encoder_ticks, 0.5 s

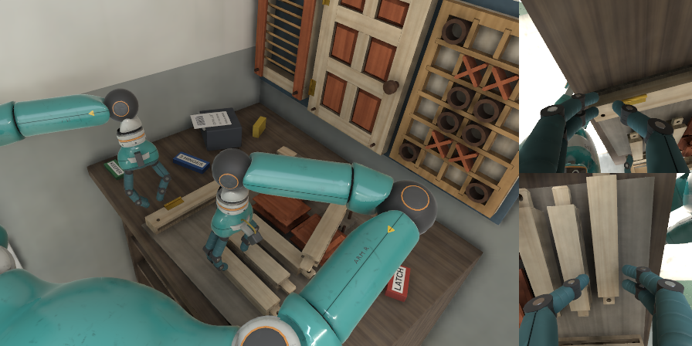R joints 127 64 -71 131 111 -91 -50, 352 -101 68, 0 -2 -100, -82 57 -1, 46, tips 0 -32 145, 12 31 147, -12 31 147. L joints 118 73 -74 105 -59 85 6, 461 137 63, -19 -27 -94, 61 -78 11, 18, tips 0 18 146, 12 -17 147, -12 -17 147. Torso joints 370. Base. Camera -155 -243 742, 75 14 -65, 24 -97 6
3489,2779,1243,3535,3315,1016,1482,46,0,-32,145,12,31,147,-12,31,147,3388,2875,1207,3240,1372,3013,2120,18,0,18,146,12,-17,147,-12,-17,147,370,0,0,2048

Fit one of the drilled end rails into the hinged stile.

3473,2771,1234,3550,3291,1030,1499,46,0,-32,145,12,31,147,-12,32,147,3370,2879,1202,3259,1357,2991,2127,19,0,18,146,12,-18,147,-12,-17,146,370,0,0,2048
